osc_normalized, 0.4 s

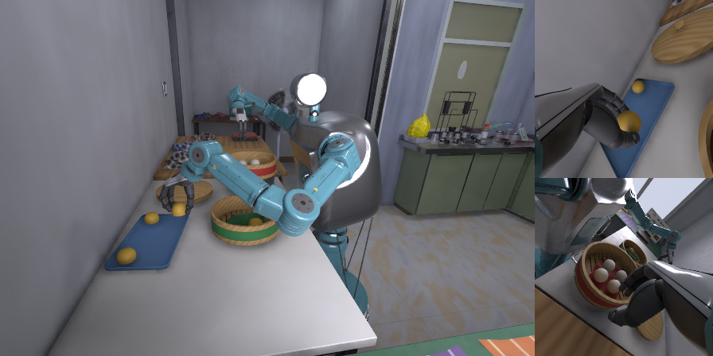R 392 -308 1003, 0 0 -100, 1 100 0, 40, tips 15 19 124, 21 74 125, 4 74 125. L 636 244 896, 5 -1 -100, -87 49 -4, 40, tips 15 -19 125, 21 -74 126, 4 -74 125. Base. Camera 512 987 1274, -18 -92 -36, -98 18 3

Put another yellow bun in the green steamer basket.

[0.000, 0.000, 0.000, 0.000, 0.000, 0.000, 0.16, 0.000, 0.000, 0.000, 0.000, 0.000, 0.000, 0.000, 0.000, 0.000, -0.577, -0.050, 0.009, -0.009, -0.002, -0.268, 0.49, 0.000, -0.007, -0.005, 0.000, 0.007, -0.005, 0.000, 0.007, 0.002, 0.000, 0.000, 0.000]
